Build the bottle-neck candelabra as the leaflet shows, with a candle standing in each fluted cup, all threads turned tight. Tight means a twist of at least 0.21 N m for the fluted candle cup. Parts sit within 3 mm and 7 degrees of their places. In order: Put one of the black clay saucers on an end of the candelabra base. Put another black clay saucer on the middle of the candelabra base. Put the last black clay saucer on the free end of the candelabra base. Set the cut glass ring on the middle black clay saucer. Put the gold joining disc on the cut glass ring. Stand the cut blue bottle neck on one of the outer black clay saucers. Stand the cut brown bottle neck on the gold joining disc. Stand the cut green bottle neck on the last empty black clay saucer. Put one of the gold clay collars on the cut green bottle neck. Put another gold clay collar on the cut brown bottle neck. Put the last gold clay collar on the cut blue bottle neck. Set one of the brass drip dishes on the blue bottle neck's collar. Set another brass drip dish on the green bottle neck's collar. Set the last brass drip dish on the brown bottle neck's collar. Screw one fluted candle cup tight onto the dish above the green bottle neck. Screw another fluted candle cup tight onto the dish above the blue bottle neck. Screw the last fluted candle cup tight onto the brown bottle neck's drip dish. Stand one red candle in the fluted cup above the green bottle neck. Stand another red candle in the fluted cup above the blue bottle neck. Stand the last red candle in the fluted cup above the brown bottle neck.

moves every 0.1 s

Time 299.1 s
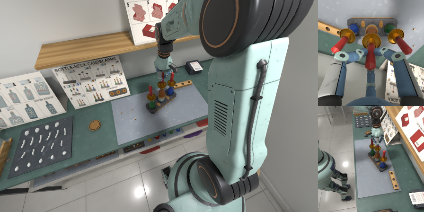C557 R500620380497600507402499478017t500483646i514508646m486508646e529518302 E480557

Rt500497500i503502500m497502500
hold
Rt500498500
Ri502501500m498501500
Rt500498500
R500497500t500487500i511507500m489507500
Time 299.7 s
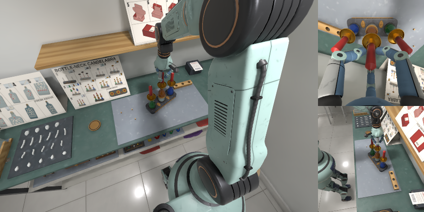C557 R500620380497600507402499478026t500479646i518510646m482510646e529518302 E480557

R500492500
R500482499
R501473498
R503469493
R505471485
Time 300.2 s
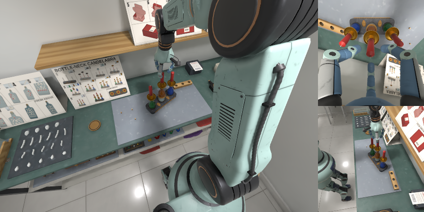C557 R501608378497600507402499478050t500467646i528516646m472517646e531515297 E480557

R508475476498500499500
R510479467496500499500
R512486462495500499500
R514494458495500498500
R515501459
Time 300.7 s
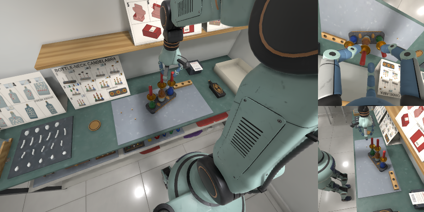C557 R508600358500600501402500478050t500467646i528516646m472517646e536508281 E480557

R514505463
R511506471
R507505482
R504503491
hold
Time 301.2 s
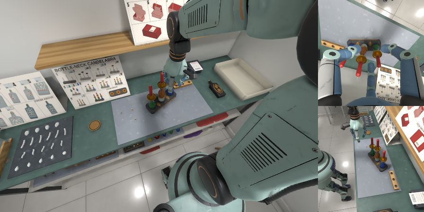C557 R512602347500600501402500478050t500467646i528516646m472517646e540506270 E480557

R500500500499500500500
hold
R500500500
hold
hold
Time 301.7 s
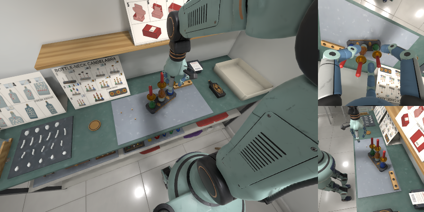C557 R512602347500600500402500478050t500467646i528516646m472517646e540506271 E480557

hold
hold
hold
hold
hold
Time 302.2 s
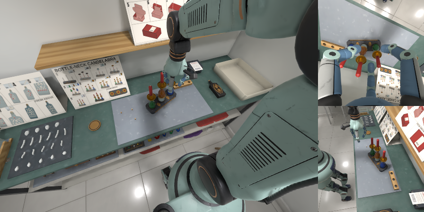C557 R512602347500600500402500478050t500467646i528516646m472517646e540506270 E480557

done
